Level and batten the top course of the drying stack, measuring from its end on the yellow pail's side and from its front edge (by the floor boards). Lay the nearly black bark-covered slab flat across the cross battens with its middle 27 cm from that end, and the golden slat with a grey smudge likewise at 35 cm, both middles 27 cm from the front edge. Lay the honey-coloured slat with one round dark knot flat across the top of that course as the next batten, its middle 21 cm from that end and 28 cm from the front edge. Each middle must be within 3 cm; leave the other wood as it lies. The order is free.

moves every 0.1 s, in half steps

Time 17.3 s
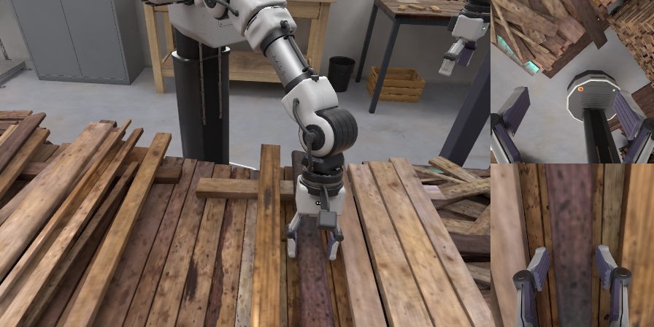C538 R530619344499597476400501507056e492527415 L634580458500600500424500435096e587490513

hold
R497492505
R497480505
R495462503
R479446505504500499500
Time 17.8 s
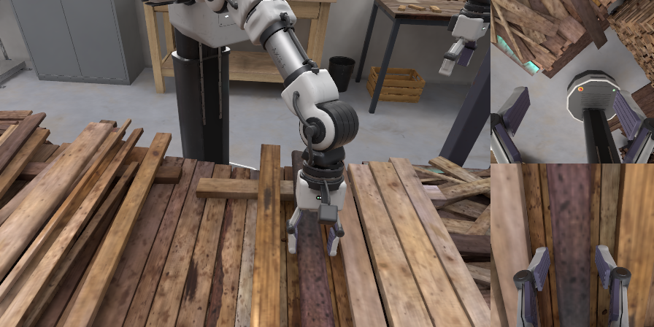C538 R529615344499597476400501507056e491524415 L634579459500600500424500435096e587490513

R456440506510500500500
R420458510516500498500
R392480511522500499500
R374498513524500499500
R367502512527498500500
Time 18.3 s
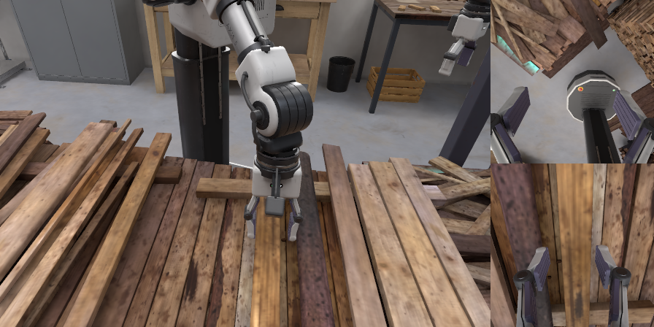C538 R511608346501599488400501507056e478512411 L634579459500600500424500435096e587490513

R368502514527498500500
R368500514527498500500
R370500514527500500500
R372500513527500500500
R370500514527500502500
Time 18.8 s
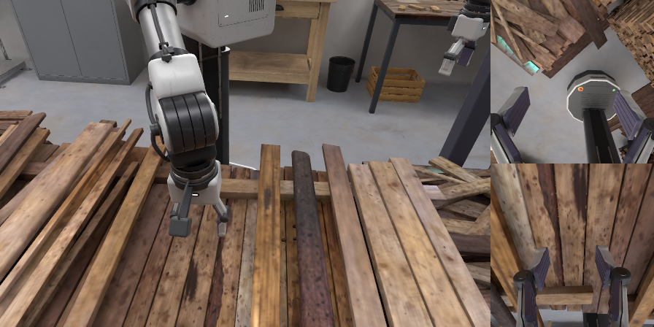C538 R478609348502599511400502506056e456511405 L634579458500600500424500435096e587490513

R370502514527498502500
R376500512525498500500
R380500513525498500500
R396500514521500501500
R410500512519500502500
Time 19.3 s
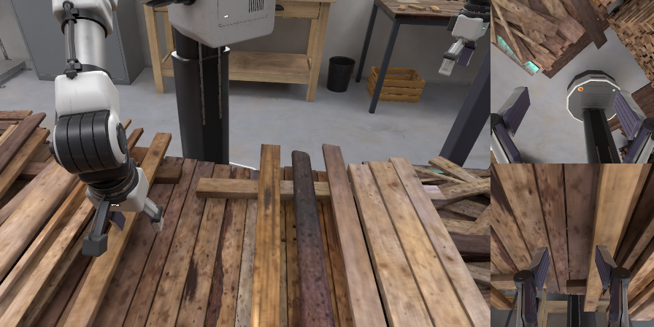C538 R451610350503595530400502505056e438517402 L634579458500600500424500435096e587490513

R430498510515500503500
R446498508511498502500
R469498507
R487498505502500502500
hold
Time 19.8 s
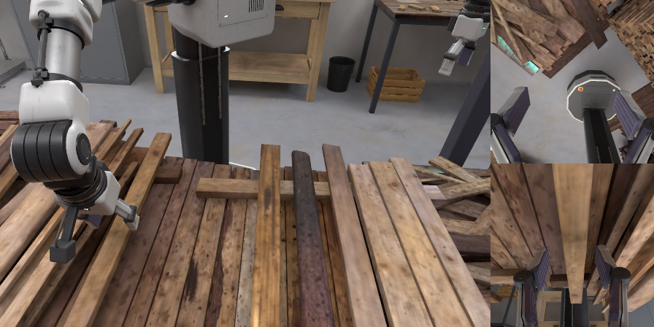C538 R442610351503593536400501505056e433521401 L634579458500600500424500435096e588490513

hold
hold
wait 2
R501496506
hold
hold
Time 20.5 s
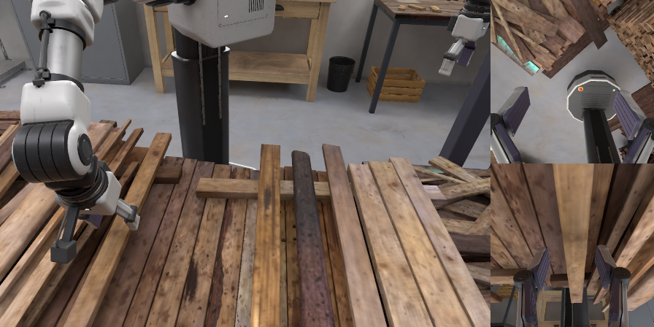C538 R443610351502593536400500505056e433521401 L634579458500600500424500435096e588490513

hold
R501508504
R501520504
R499530504
R498534502
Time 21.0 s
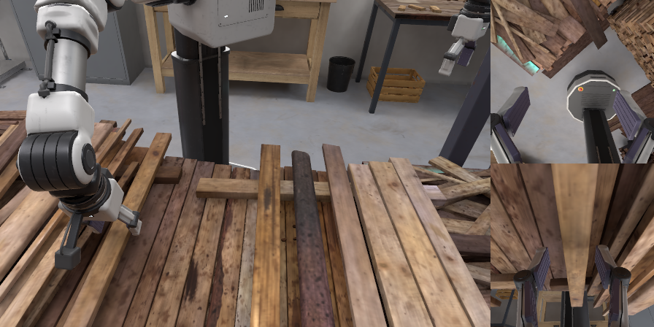C538 R443614351502593536400500505056e435524400 L634579458500600500424500435096e588490513

R498530502
R500524502498500500500
R501512504
hold
hold
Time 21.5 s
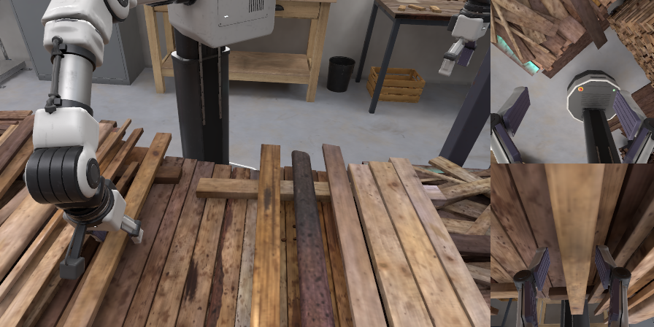C538 R443619351502593536400500505056e436528400 L634579458500600500424500435096e587490513

hold
hold
R501496504500500500460
R501496504500500500460
R501496504500500500460
R499498504500500500464
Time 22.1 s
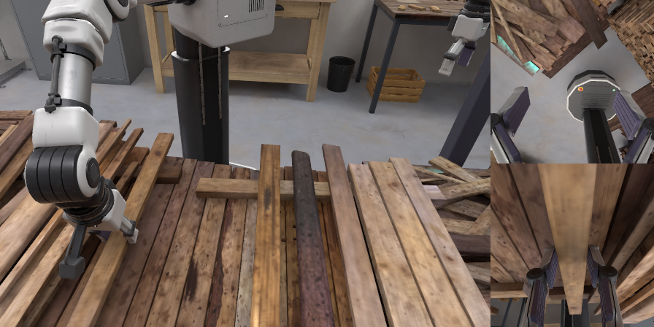C538 R443618351502593536400500505036e436528400 L634579458500600500424500435096e588490513

hold
hold
R499490504
R499480504
R501464504
R501452506
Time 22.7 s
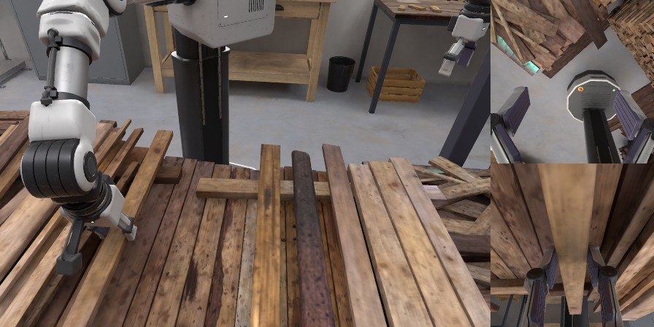C538 R443615350502593536400500505036e435525400 L634579458500600500424500435096e587490513

R501446506
R499450504
R499464504
R499480504
hold
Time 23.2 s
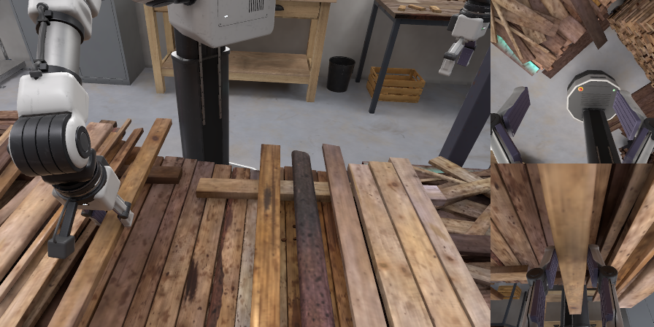C538 R443607351502593536400500505036e433520401 L634579458500600500424500435096e588490513

hold
hold
R511492504500506500500
R525488502500514500500
R546484502500522500500
R560480501500528500500
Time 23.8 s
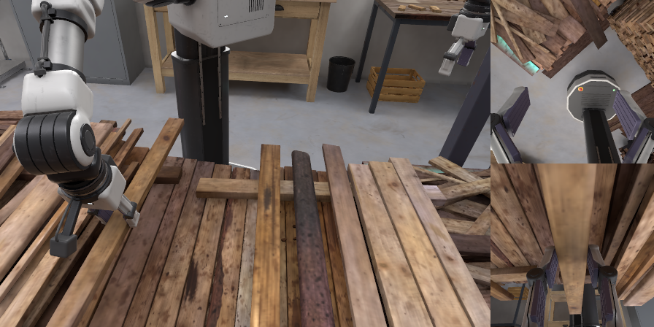C538 R447606350505593535401500513036e435519401 L634579458500600500424500435096e588490513

R574480499500534500500
R582482498500538500500
R588488498502540500500
R590494498502542498500
R592498497500542498500
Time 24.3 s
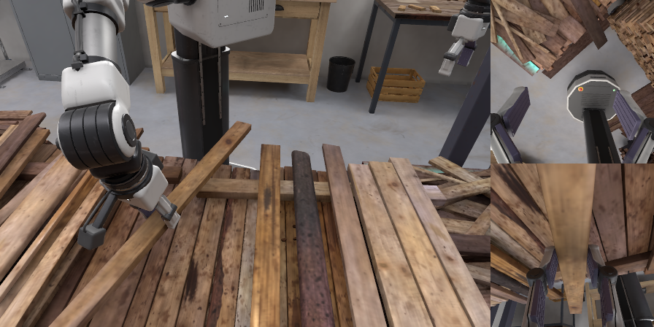C538 R466604349515593533410499544036e443518401 L634579458500600500424500435096e587490513

R589498496500542498500
R589498496500542498500
R587496496500542498500
R587496496500542498500
R589496496500542498500
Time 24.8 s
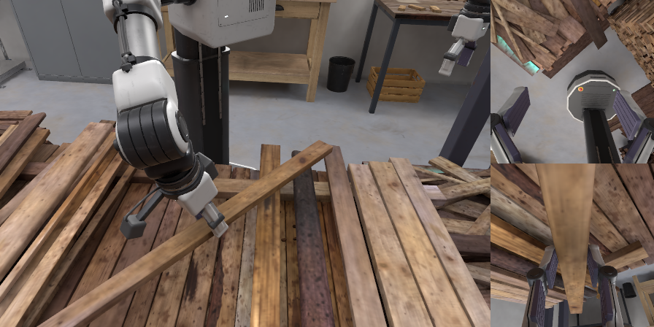C538 R487604347526593525431500573036e453518402 L634579458500600500424500435096e587490513

R589498496500540498500
R589498496500540498500
R587498496500542498500
R589498496500542498500
R589498496500542498500
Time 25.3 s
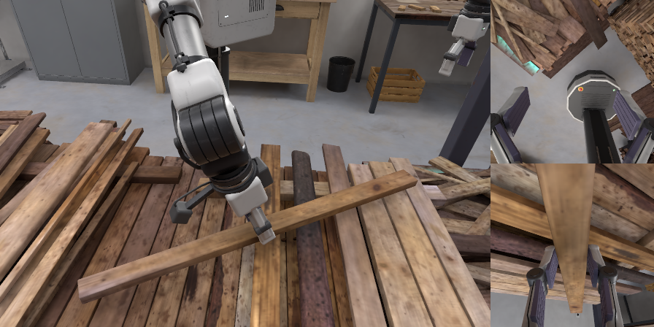C538 R508605345533593515460500592036e465519404 L634579458500600500424500435096e587490513

R589498496500542498500
R587498496500542500500
R585496497498542500500
R582498498498538498500
R571504498498532498500
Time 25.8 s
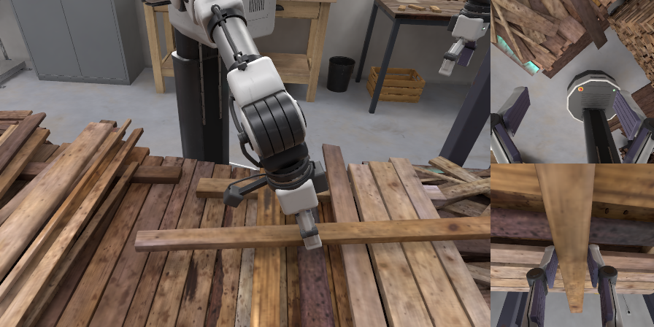C538 R528605343535594502495500600036e477522408 L634579458500600500424500435096e587490513

R553520498500524498500
R535536500500516498500
R515540503
R503532503
R497516505
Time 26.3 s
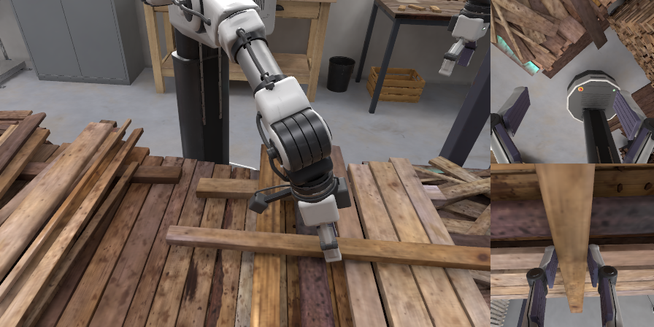C538 R537613342535594498507500600036e483532409 L634580458500600500424500435096e587490513

R497504505
hold
hold
hold
R497496505498502500500
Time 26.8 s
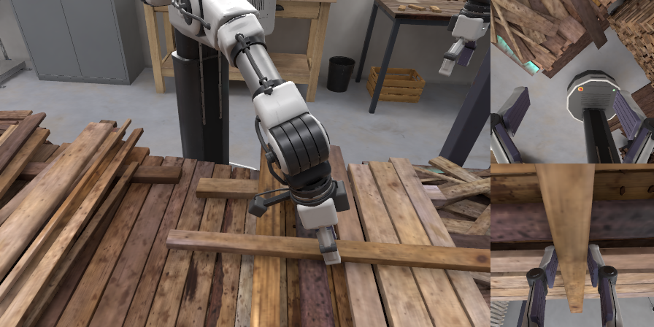C538 R536614342536593498507500600036e483533409 L634579458500600500424500435096e587490513

R497498505498502500525
hold
hold
hold
R499496506
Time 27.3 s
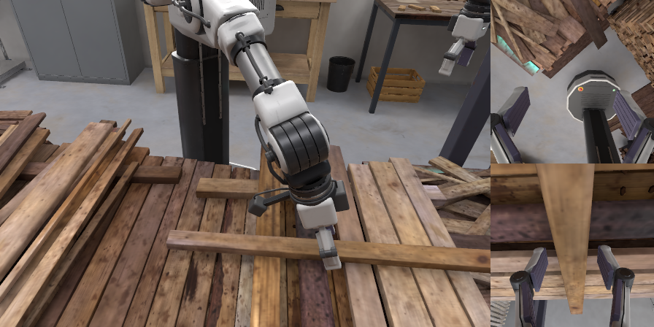C538 R536614342536593497507501600061e483532409 L634579458500600500424500435096e587490513

R499484506
R499468506
R497446505
R494428510
R485416524
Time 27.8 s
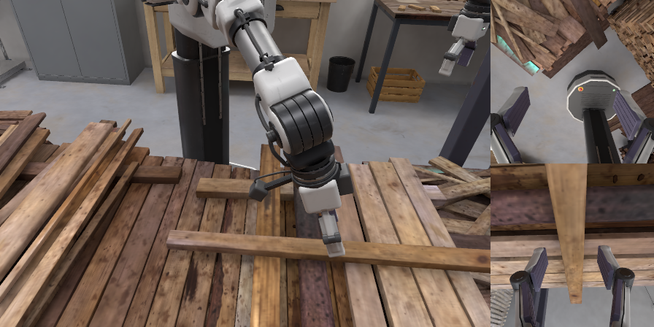C538 R536604343536593497507501600061e482524410 L634579458500600500424500435096e587490513

R476414540
R467420555
R463432562
R462446560
R468458550
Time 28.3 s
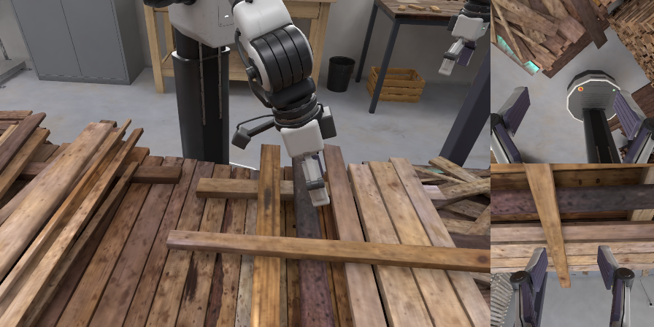C538 R529589354536593496508501600061e474498415 L634579459500600500424500435096e587490513

R476466538
R482474529
R488484519
hold
hold
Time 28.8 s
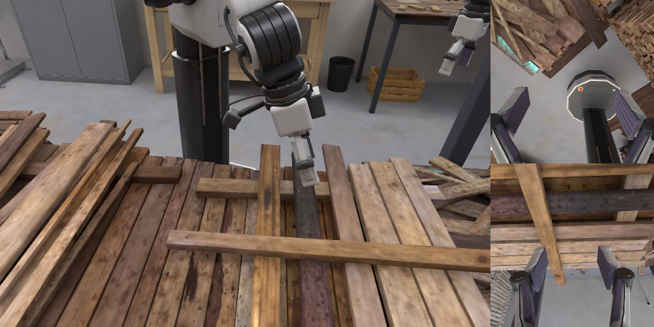C538 R526584360536593497507501600061e469490418 L634579459500600500424500435096e587490513

hold
hold
hold
hold
hold
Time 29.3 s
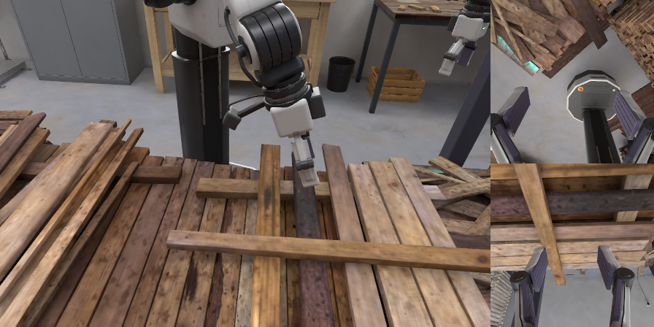C538 R526584360536593497507501600061e469490418 L634579458500600500424500435096e587490513

hold
hold
hold
hold
hold
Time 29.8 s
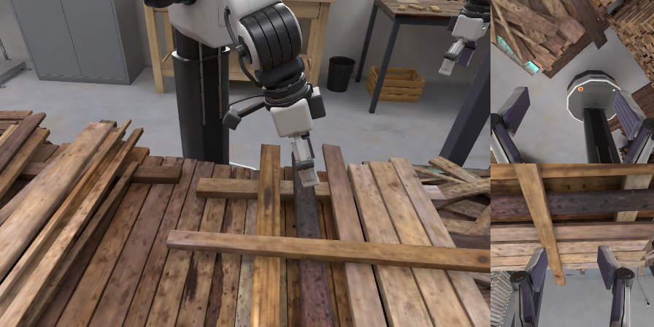C538 R526584360536593497507501600061e469490418 L634579458500600500424500435096e587490513

done
